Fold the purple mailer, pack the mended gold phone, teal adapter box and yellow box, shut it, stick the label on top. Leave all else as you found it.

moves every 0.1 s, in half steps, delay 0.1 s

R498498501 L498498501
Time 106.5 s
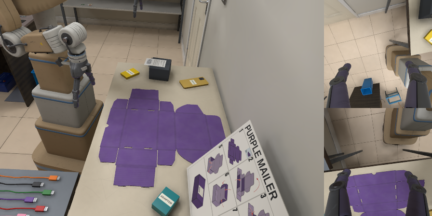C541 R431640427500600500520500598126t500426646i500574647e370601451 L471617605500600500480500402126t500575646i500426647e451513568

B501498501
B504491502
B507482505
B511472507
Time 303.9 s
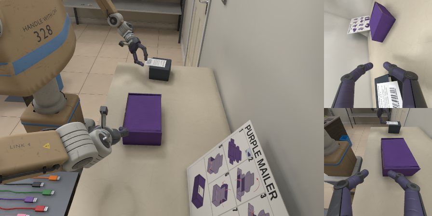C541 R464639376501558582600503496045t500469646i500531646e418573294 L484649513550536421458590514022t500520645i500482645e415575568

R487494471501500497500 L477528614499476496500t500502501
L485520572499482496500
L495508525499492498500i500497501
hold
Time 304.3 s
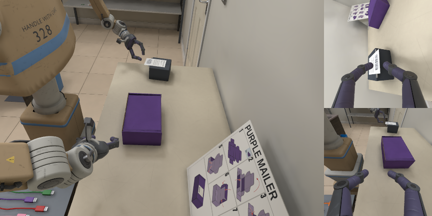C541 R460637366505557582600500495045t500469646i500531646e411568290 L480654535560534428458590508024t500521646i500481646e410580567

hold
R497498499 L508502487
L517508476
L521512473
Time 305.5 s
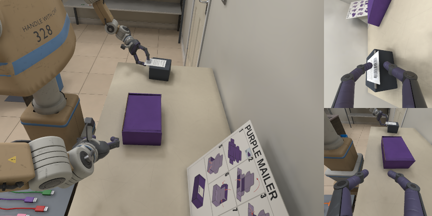C541 R460637366504557582600500495045t500469646i500531646e411568290 L487658528561534429458590507025t500521646i500479647e414584564

hold
Lt500494500i500505500
Lt500495500i500505500
Lt500495500i500505500
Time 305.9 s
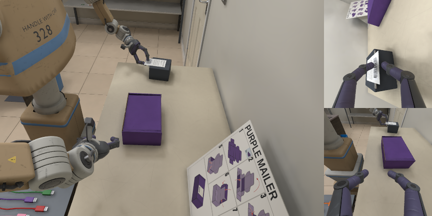C541 R460637366504557582600500495045t500469646i500531646e411568290 L487658528561534429458590507016t500516646i500484647e414584564

Lt500495500i500505500
Lt500495500i500505500
Lt500495500i500505500
Lt500495500i500506500
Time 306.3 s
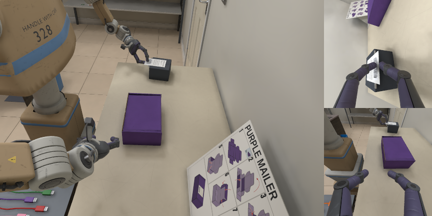C541 R460637366504557582600500495045t500469646i500531646e411568290 L487658528561534429458590507002t500509646i500490647e414584564

Lt500498500i500501500
Lt500495497i500509496
Lt500490494i500516491
Lt500487493i500521489
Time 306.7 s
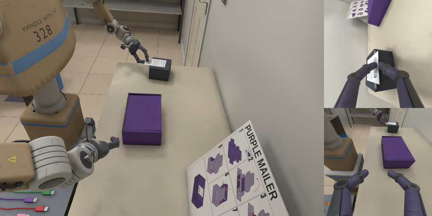C541 R460637366504557582600500495045t500469646i500531646e411568290 L487658528561534429458590507000t500507646i500491647e414584564

Lt500487493
Lt500486493i500521489
Li500522489
hold
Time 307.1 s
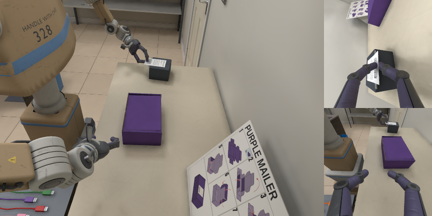C541 R460637366504557582600500495045t500469646i500531646e411568290 L487658528561534429458591507000t500505645i500492646e414584564

hold
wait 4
L496488501500500506500
L492478502501500510500
L486468502
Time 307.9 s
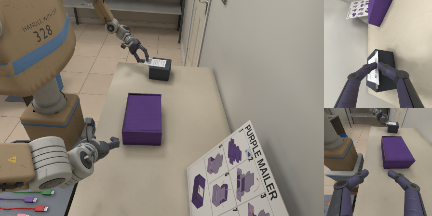C541 R460637366504557582600500495045t500469646i500531646e411568290 L487657527561535429456590507000t500505645i500493646e414583565

L478462503501500504500
L478458503501500502500t500492497i500514493
L478454503t500496499i500509496
L471448503t500496498
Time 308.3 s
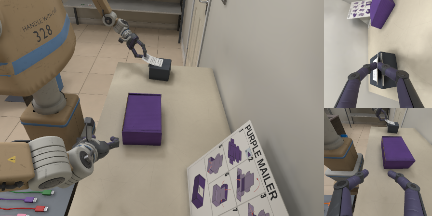C541 R460637366504557582600500495045t500469646i500531646e411568290 L483650528560538429453588507000t500505645i500493646e412574569

L466440504501500502500
L464436505t500495497i500510495
L463438503499502503500t500493497i500512494
L477462501t500491496i500515493
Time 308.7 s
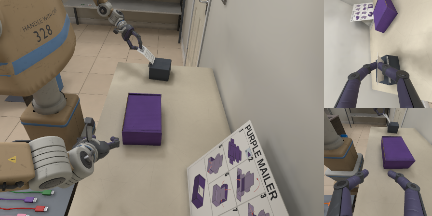C541 R460637366504557582600500495045t500469646i500531646e411568290 L477638529560539430452587508000t500505645i500493646e407561572

L492484500t500490495i500517491
Lt500492496i500514493
Lt500495498i500509496
hold
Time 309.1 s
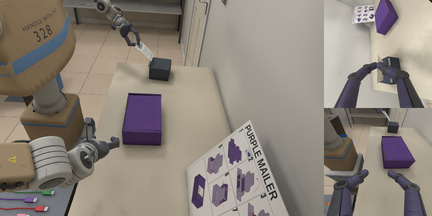C541 R460637366504557582600500495045t500469646i500531646e411569290 L475635529559539429452587507000t500505645i500493646e405556573

hold
R533506532496502501500t500511500i500488500 L505482456499498498500t500495498
R568514564492504500500t500508498i500489498 L515468414499498496500
R587518582490506501500t500504500i500497500 L521470393499498498500
